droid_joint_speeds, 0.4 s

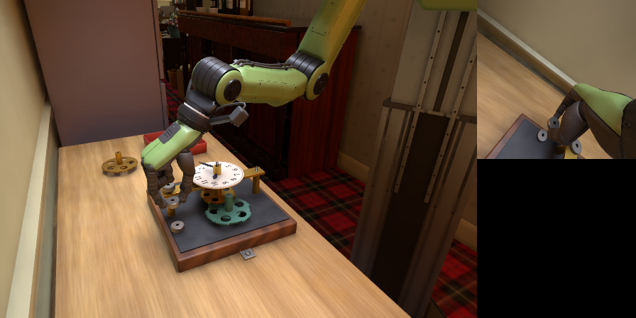R joints 17 13 86 -69 22, 576 -283 110, -1 0 -100, 93 -37 -1, 10, tips 16 28 124, 15 62 125, 7 45 62, -10 43 55. Torso joints 818. Base. Camera 869 114 430, -69 -57 -44, -64 77 1

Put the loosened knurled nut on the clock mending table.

[0.49, -0.07, -1.05, 0.60, -0.17, 1.00, 0.000, 0.000, 0.000, 0.000, 0.000, 0.000, 0.000, 0.000, 0.000, 0.000, 0.000, 0.000, 0.000, 0.000, 0.000, 0.000]
